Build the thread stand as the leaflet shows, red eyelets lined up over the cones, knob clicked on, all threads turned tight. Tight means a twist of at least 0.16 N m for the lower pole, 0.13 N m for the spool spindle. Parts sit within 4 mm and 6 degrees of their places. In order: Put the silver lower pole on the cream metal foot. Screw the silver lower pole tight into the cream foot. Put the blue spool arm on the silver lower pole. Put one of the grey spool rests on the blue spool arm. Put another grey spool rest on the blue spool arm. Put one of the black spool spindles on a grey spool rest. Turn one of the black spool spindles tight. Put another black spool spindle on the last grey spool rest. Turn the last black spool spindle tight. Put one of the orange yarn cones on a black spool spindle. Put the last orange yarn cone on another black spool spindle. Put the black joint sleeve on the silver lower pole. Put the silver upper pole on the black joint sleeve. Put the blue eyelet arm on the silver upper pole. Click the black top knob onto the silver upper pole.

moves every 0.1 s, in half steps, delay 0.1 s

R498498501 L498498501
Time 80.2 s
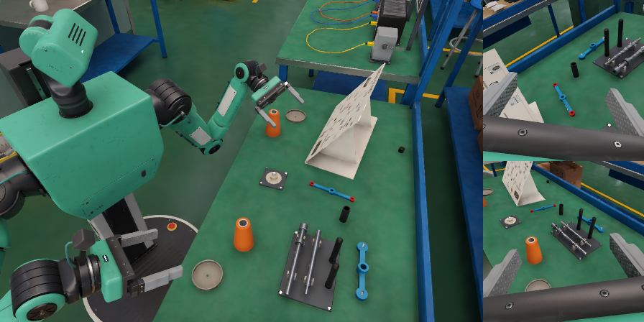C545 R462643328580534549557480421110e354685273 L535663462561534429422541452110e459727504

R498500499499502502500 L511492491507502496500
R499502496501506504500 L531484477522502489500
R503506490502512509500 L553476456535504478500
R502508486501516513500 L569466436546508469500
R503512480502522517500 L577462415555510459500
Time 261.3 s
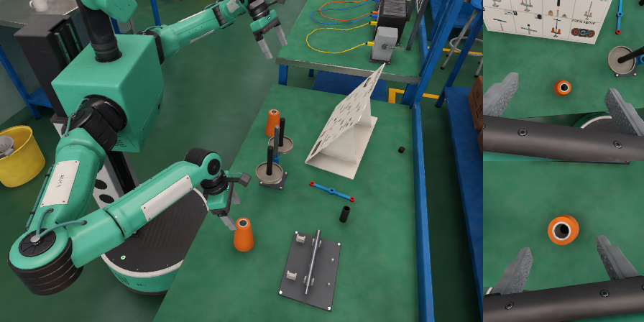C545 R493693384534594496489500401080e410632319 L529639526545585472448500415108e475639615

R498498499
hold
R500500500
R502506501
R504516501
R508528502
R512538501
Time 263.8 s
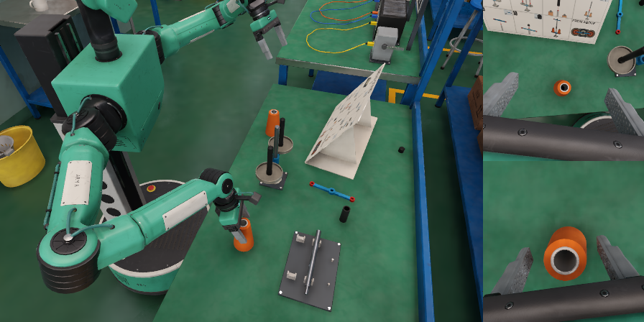C545 R499711384534594496488501401079e418635321 L529639526545585472448500415108e475639615

R498498499499498502460
R498498499500500500460
R498498499500500500490
R498498501500500500490
R499498502500500500490
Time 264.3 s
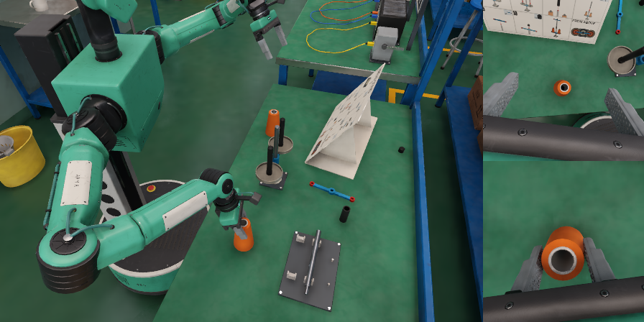C545 R499711383534594496489500401048e418635321 L529639526545585472448500415108e475639615

hold
hold
hold
R498490501
R499480502
R502464509
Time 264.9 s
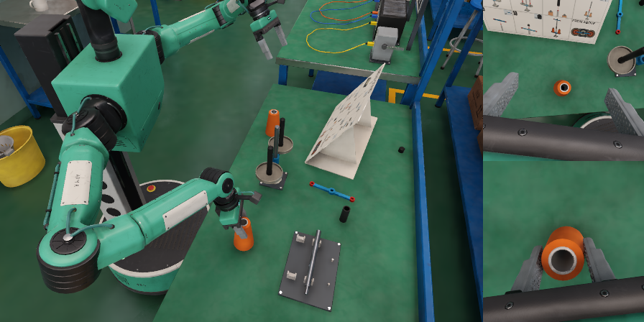C545 R499709384533594496489500401048e418634321 L529639526545585472448500415108e475639615

R505448518498498499500
R512432532498496499500
R517422544500494500500e536466514
R519420551500492500500e544460520
R522418556500492500500e551456526
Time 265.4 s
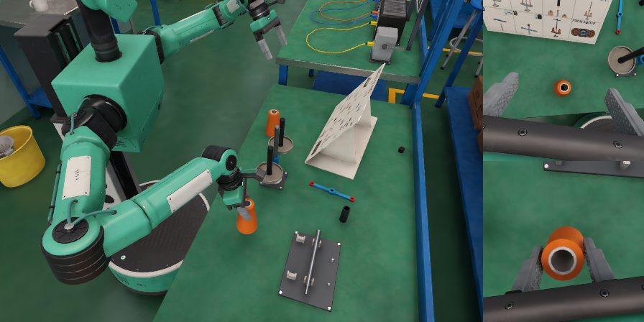C545 R503691393534594497494499400048e425627324 L529639526545585472448500415108e475639615

R524418556501494498500e548452528
R522418556500494500500
R522418558500492500500
R524418558500492500500
R524418558501492498500
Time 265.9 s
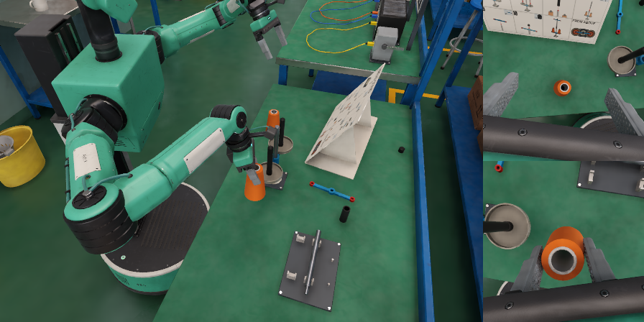C545 R510669408534594500500500400048e438615333 L529639526545585472448500415108e475639615

R524420558501492498500e542452543
R523424560500494500500
R526430563500494500500
R528442566500494500500
R526456563501494498500
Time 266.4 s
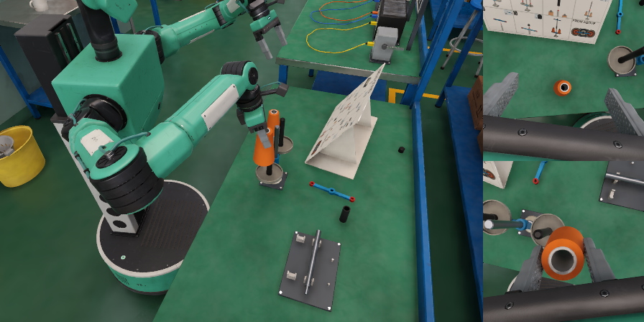C545 R517650425533594502507500400048e450603345 L529639526545585472448500415108e475639615

R519474551501494498500
R513490537
R507502521500498500500e516494519
R502506507
hold
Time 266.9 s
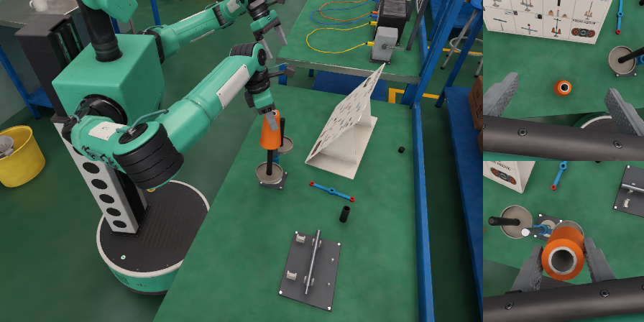C545 R521648434534594503510499400048e456600352 L529639526545585472448500415108e475639615

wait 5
R496498499
hold
hold
hold
R499498498
R499500498
R499502498
R498502499
